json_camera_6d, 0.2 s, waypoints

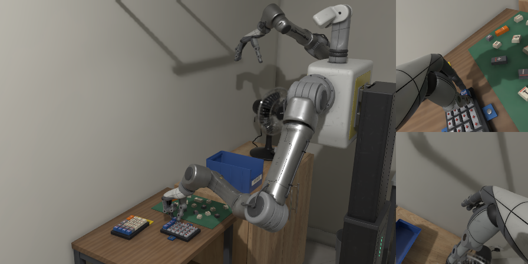R 235 -340 1980, -1 95 30, -80 -19 57, 104, tips 9 -10 133, 25 112 135, 7 113 135, -11 113 131. L -89 330 1650, -1 95 30, 85 16 -50, 3, tips 16 -37 134, 17 -65 135, 7 -47 73, -11 -44 66. Base. Camera 1647, 1 -95 -30
{"right": {"position": [0.235, -0.340, 1.980], "rotation": [-0.602, 0.233, -0.764, -0.798, -0.186, 0.573], "gripper": 0.104, "thumb": [0.009, -0.010, 0.133], "index": [0.025, 0.112, 0.135], "middle": [0.007, 0.113, 0.135], "ring": [-0.011, 0.113, 0.131]}, "left": {"position": [-0.089, 0.330, 1.650], "rotation": [0.526, -0.248, 0.814, 0.850, 0.164, -0.500], "gripper": 0.003, "thumb": [0.016, -0.037, 0.134], "index": [0.017, -0.065, 0.135], "middle": [0.007, -0.047, 0.073], "ring": [-0.011, -0.044, 0.066]}, "base": [0.000, 0.000, 0.000]}

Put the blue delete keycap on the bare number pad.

{"right": {"position": [0.234, -0.340, 1.981], "rotation": [-0.602, 0.233, -0.764, -0.798, -0.188, 0.572], "gripper": 0.104, "thumb": [0.009, -0.010, 0.133], "index": [0.025, 0.112, 0.135], "middle": [0.007, 0.113, 0.135], "ring": [-0.011, 0.113, 0.131]}, "left": {"position": [-0.089, 0.332, 1.651], "rotation": [0.526, -0.249, 0.813, 0.850, 0.163, -0.501], "gripper": 0.002, "thumb": [0.016, -0.037, 0.134], "index": [0.017, -0.065, 0.135], "middle": [0.007, -0.047, 0.073], "ring": [-0.011, -0.044, 0.066]}, "base": [0.000, 0.000, 0.000]}
